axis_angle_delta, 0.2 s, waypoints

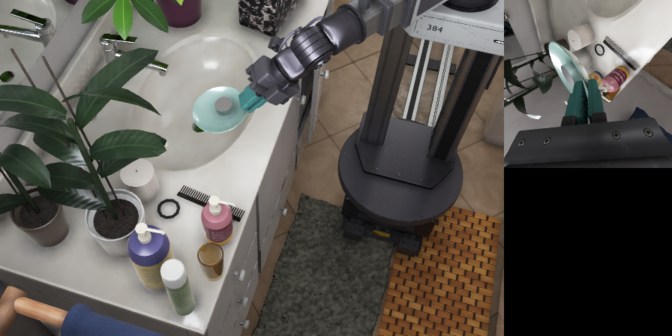R 502 -379 279, 33 -61 -72, -34 64 -69, 6. Base. Camera 1242 -103 1257, -51 -19 -84, -31 95 -2

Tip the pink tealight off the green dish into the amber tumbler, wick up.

position: 0.0 0.0 0.1; rotation: -0.92 -0.37 0.15 0.2; gripper: 0.0
base: 0.0 0.0 0.0
